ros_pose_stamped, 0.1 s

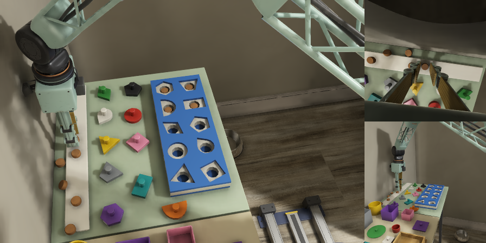R 836 -517 821, 7 0 -100, 0 -100 0, 34. Camera 639 133 1644, -11 -61 -79, -98 19 0
pose: {position: {x: 0.8360, y: -0.5173, z: 0.8211}, orientation: {x: -0.999, y: 0.000, z: -0.035, w: 0.001}}
gripper: {position: 0.0336}

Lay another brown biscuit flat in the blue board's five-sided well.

pose: {position: {x: 0.8370, y: -0.5174, z: 0.8211}, orientation: {x: -0.999, y: 0.000, z: -0.035, w: 0.001}}
gripper: {position: 0.0226}
